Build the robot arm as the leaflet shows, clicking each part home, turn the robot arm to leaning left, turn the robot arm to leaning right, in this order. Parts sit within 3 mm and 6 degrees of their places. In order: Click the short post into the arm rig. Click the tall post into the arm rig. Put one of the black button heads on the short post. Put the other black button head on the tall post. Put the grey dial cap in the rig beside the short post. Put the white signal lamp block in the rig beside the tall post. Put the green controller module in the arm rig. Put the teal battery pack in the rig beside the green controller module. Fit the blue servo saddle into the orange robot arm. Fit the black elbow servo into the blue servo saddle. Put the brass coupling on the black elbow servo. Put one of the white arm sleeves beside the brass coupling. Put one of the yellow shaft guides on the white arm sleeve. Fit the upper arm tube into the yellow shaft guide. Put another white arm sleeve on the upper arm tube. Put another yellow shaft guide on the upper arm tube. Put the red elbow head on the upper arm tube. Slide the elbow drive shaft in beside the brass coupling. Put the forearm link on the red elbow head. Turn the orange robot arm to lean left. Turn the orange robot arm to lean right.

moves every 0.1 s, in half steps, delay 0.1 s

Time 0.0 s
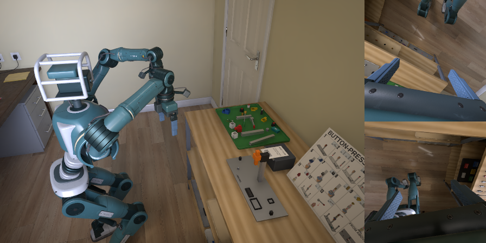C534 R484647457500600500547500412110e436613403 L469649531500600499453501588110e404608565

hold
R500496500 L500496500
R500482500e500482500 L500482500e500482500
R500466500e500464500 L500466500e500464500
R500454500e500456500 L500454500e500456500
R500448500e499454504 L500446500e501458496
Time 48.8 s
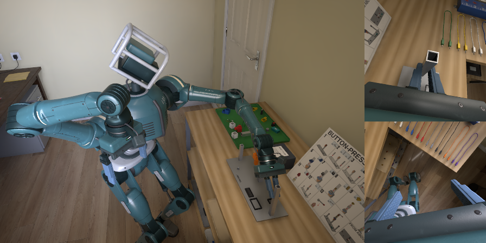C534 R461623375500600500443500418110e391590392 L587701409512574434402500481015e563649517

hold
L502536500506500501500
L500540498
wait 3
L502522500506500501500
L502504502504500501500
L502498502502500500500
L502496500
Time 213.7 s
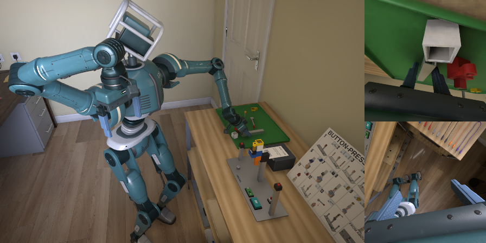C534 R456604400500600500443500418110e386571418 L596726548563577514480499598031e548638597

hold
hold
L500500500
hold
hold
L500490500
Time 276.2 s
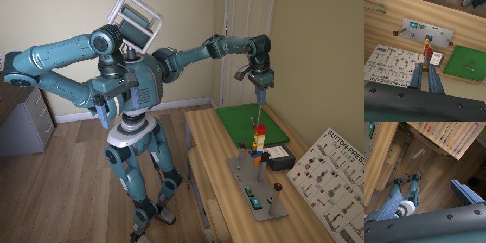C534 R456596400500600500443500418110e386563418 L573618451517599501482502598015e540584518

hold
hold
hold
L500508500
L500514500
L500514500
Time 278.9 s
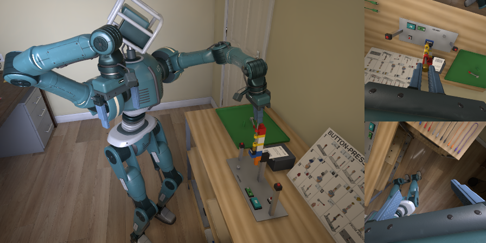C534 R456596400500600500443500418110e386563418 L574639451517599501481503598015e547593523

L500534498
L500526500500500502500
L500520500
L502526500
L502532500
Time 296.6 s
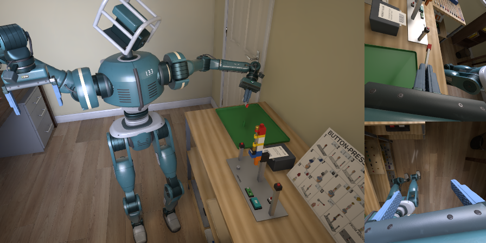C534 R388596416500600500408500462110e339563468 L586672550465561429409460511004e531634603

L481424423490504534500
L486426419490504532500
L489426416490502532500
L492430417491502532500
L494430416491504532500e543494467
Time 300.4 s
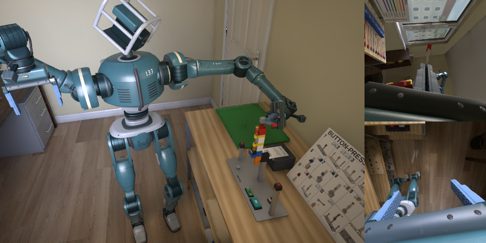C534 R388596416500600500408500462110e339563468 L581636445435479427492406534004e573616538

L500502500
hold
hold
hold
L498508501
L498516501
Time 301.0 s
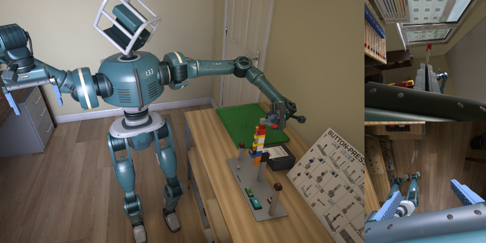C534 R388596416500600500408500462110e339563468 L581636445436479426491406534004e573616538

L499518498
L499518498
L500518500499500498500
L501520502
L501524502498500496500
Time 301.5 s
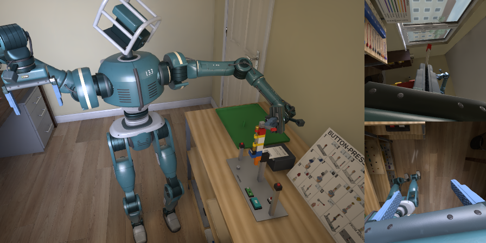C534 R388596416500600500408500462110e339563468 L581640445436478426492407535004e573618536

L501530502500500494500
hold
L500530500
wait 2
L500516500505500496500
L500506500506500498500
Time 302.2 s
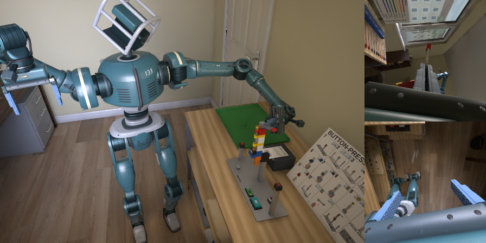C534 R388596416500600500408500462110e339563468 L581641445436477427492407536004e573619535

L499502498
L499500498
L500498500
hold
hold
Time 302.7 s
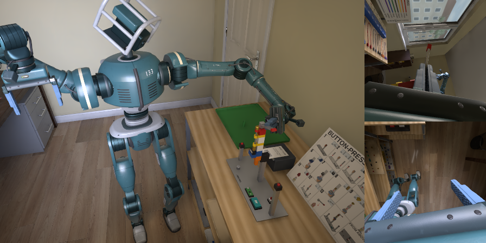C534 R388596416500600500408500462110e339563468 L581641445436479426492406534004e573618537

hold
L500498500500500500510
hold
hold
hold
L505504507
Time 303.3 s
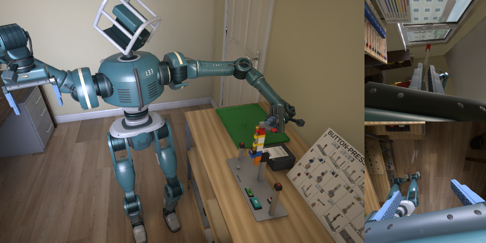C534 R388596416500600500408500462110e339563468 L581640445436479426492406534014e573618537

L517508521
L530512535
L540514544e500516504
L535492538e499508513
L517450519
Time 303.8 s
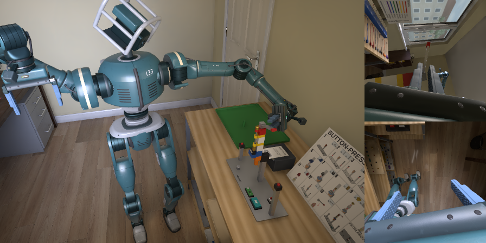C534 R388596416500600500408500462110e339563468 L587642452436479426492406534014e573620538

L502416504
L498400501
L500396500
L502394499
L500394500
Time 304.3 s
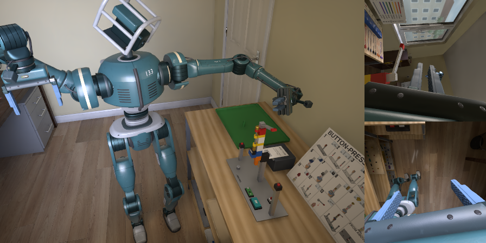C534 R388596416500600500408500462110e339563468 L589621454436479426492406534014e573615547

L500396500
L500402500
L500416500
L500440500
L500472500
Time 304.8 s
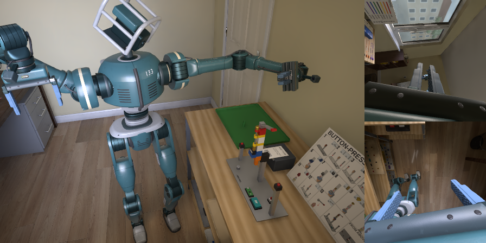C534 R388596416500600500408500462110e339563468 L589592454436479426492406534014e572611548

hold
hold
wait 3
L500502500
hold
hold
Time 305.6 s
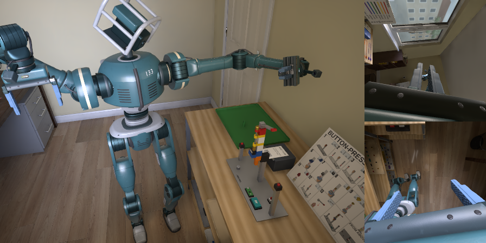C534 R388596416500600500408500462110e339563468 L589591454436479426492406534014e572611548

hold
L498500496
L497500493500502500500 B500500503
L495500487e500488489 B500500506
L492500481500504500500 B500500508
L488500477500504500500 B500500510
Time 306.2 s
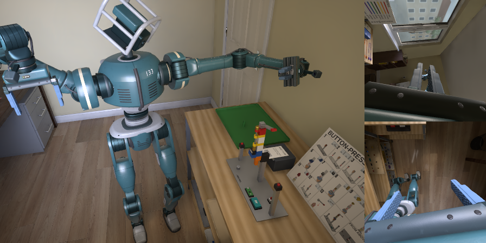C534 R390596415500600500408500460110e339563467 L589591454436478426492406534014e572610548

L485502472500506500500 B500500513
L483500468500506500500 B500500516
L482500462500508500500 B500500518
L479500461500508500500 B500500520
L477500457500508500500 B500500521
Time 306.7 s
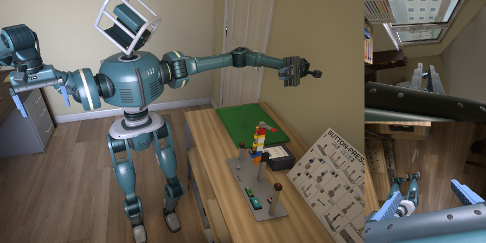C534 R396596413500600500411500455110e343563462 L588591453435478427492406534014e572608547

L479500454500508500500 B500500521
L477500453500508500500 B500500522
L476500453500508500500 B500500523
L477500454500510500500 B500500522
L476500454500510500500 B500500522
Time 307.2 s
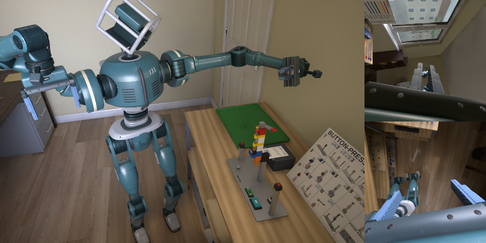C534 R407596409500600500415500447110e349563453 L589591453435479427492406534014e570606546

L477502454500508500500 B500500521
L479500458500506500500 B500499520
L480500461500508500500 B500499519
L481500465500508500500 B500500518
L485500468500506500500 B500500515
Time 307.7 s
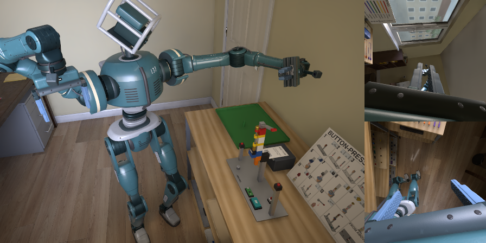C534 R414596407500600500419500441110e354563448 L588591453435479427492406534014e569606544

L488500474500504500500 B500500513
L489500479500504500500 B500500510
L490500483 B500500508
L495500491 B500500505
L498498496e500492496
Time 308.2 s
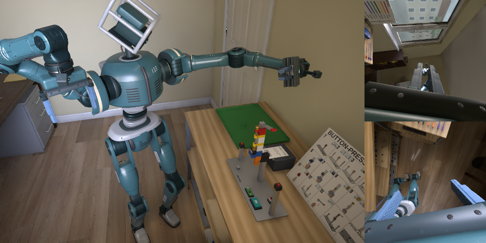C534 R420596406500600500422500438110e358563444 L588591453436479426492406534014e567606543

hold
hold
hold
hold
L492504501505494505500
L482508502507488511540
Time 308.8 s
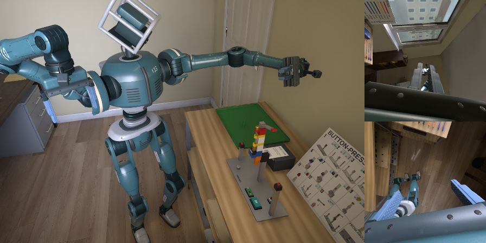C534 R420596406500600500422500438110e358563443 L588591453436479426492406534014e567605545

L474512505510482517540
L470518505512478521540
L468522506513476523533
L468524504513476523500
L470526503511476523500
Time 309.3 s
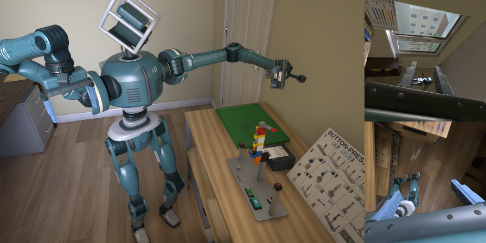C534 R420596406500600500422500438110e358563443 L581596454456477413505403523048e566607568

L472528503509476525500
L474530503509476525500
L476530503507476525500
L480532502505476526500
L484534502505476526500
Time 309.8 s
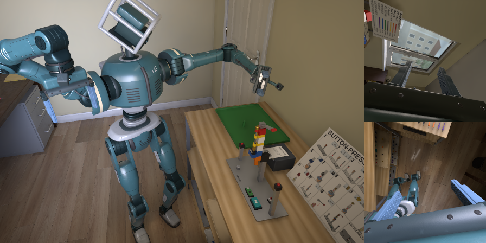C534 R420596406500600500422500438110e358563443 L573603455483477404523405519059e562613580

L490532501505480524500
L492530501503482522500
L492528501500484520500
L494528501500484520500
L496526500500482520500
